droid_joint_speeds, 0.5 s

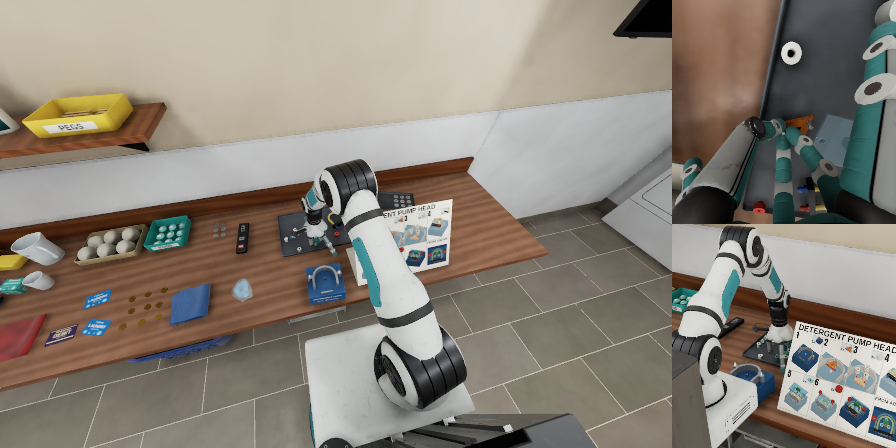R joints -12 56 86 0 38 49, 642 129 27, 0 0 -100, 81 -59 0, 2, tips 0 -10 147, 112 -36 129, 6 6 148, -5 6 149, -112 -36 130. Torso joints 766. Base. Camera 19 171 881, 63 -14 -76, -21 -98 0

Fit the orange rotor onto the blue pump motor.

[0.00, -0.15, 0.07, 0.00, 0.08, -0.05, 1.00, 0.000, 0.008, -0.005, -0.018, 0.006, 0.014, -0.004, -0.005, -0.004, 0.006, -0.007, -0.005, 0.018, 0.006, 0.014, 0.000, 0.000, 0.000, 0.000]
